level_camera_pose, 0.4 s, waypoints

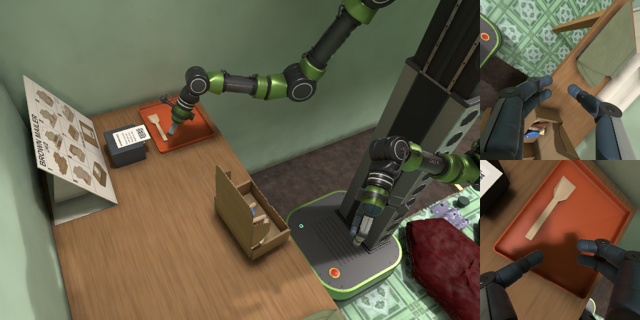R -187 951 985, -26 88 39, 37 -28 88, 44, tips 0 -31 129, 12 30 131, -12 30 131. L 349 842 474, -16 91 -39, -34 -42 -84, 23, tips 0 21 146, 12 -20 147, -12 -20 147. Base. Camera 1019, 4 76 65, 100 -5 0
R453738496474588539537472588044t500500500i500500500m500500500 L587710368484591461466458416023t500500500i500500500m500500500 B500500500

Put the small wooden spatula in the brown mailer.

R439739505496599514576494564044t500501500i500501500 L587710369484591461466458416023i500499500m500499500
